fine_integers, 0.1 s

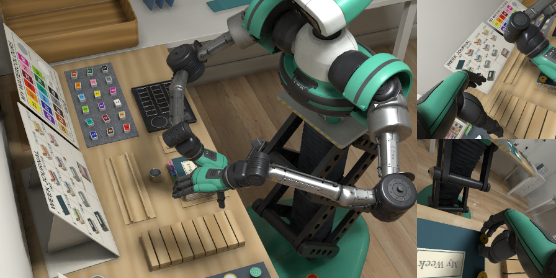R 392 -38 54, 1 1 -100, -78 63 -1, 23, tips 15 28 124, 24 66 125, 6 66 125, -10 41 60, -21 40 55. L 539 90 206, 12 -19 -98, -56 80 -22, 96, tips 15 12 123, 21 -106 124, 4 -106 125, -13 -107 122, -28 -104 102. Base. Camera 1242 1022 1553, -44 -56 -70, -79 61 1
39242,-3768,5399,-13499,28197,16,2302,1454,2789,12412,2440,6609,12550,598,6573,12485,-986,4066,6011,-2136,3969,5500,53947,9015,20591,-9295,29243,-3315,9600,1510,1202,12308,2107,-10568,12423,400,-10622,12529,-1251,-10689,12155,-2812,-10439,10221,0,0,0

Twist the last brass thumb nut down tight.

39119,-3755,5528,-14538,27764,35,2452,1463,2764,12415,2391,6659,12549,649,6599,12531,-992,3907,6281,-2139,3975,5789,53915,8999,20640,-9291,29242,-3327,9600,1510,1202,12308,2107,-10568,12423,400,-10622,12529,-1251,-10689,12155,-2812,-10439,10221,3,9,2
